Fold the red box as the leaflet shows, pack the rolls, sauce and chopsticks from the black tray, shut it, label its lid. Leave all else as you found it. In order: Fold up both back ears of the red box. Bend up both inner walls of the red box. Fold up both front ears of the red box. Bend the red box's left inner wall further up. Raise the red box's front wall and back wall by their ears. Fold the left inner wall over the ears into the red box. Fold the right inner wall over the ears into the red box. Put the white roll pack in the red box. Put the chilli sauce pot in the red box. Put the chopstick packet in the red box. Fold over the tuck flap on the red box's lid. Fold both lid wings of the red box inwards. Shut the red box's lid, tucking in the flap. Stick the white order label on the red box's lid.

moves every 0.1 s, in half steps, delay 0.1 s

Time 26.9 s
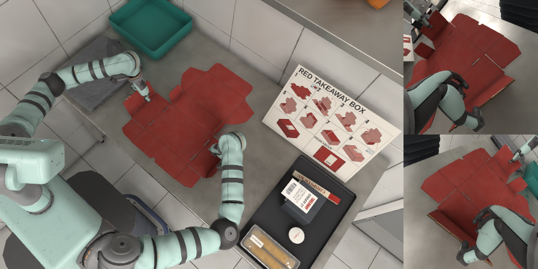C567 R521781341529591471436541565026t513513590i513567591m505536562e520733266 L438781412467591524426459553027t513487590i513432591m505463563e366735396

R458512534475500476500 L540512466518500529500
R463510529476500478500t500501499 L533510470519500527500
R471502522482502482500t500499500 L526500475514498519500t500501499
R477482503497508493500t500498500 L507482479505492503500t500502500e513496499
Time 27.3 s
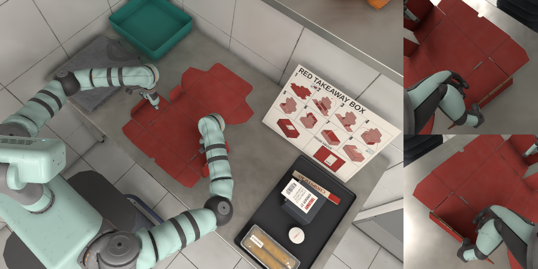C567 R514782347543578455445562556023t513516589i513567591m505536562e515729282 L445782406450578536436438546023t513484589i513432591m505463563e381731395

R482466482513512505500t500496501 L486466479497488487500t500504501
R482470469524516511500t500496501 L473470476493484476500t500505501
R481484467528520514500 L470482477492480472500t500504501
R485492468525520516500 L472492479490480471500
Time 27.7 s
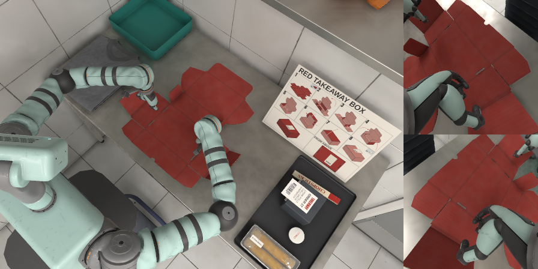C567 R510777344536584460449554567027t513513590i513567591m505536562e518728278 L443777401455584530426446540027t513487590i513432591m505463563e376730396

R486494470525520516500 L473494482490480473500
R486494470525520516500e507526430 L473494482488480473500
R485494468525520516500 L472494479488480471500
R485494466526520514500 L470494477490480471500
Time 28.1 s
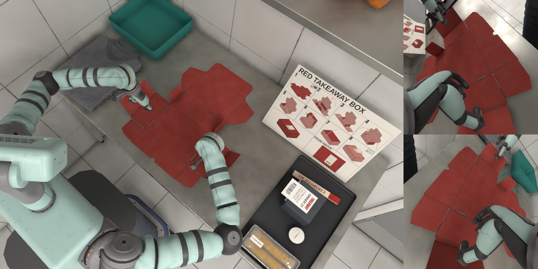C567 R506776338521594474456533583027t513512590i513567591m505536562e521732262 L438776397471594517411467531028t513489590i513432591m505463563e360734396

R483494466528520514500 L470494477490480471500
R483496468528520514500 L470496479490480473500
R484500470525520516500 L472500479490480473500
R485510468525520516500 L472508479490480471500
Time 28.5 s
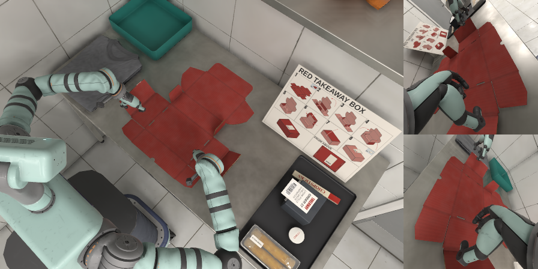C567 R502776332508599492467510594027t513512590i513567591m505536562e521737245 L432776392490599506402489518028t513489590i513432591m505463563e344738393

R485522468526520514500 L472522479491480474500e435542451
R487552477518514510500 L477552483492486480500e454554447
R491578486511508506500 L486578489496492489500e474558449
R495578493 L495578497499496496500
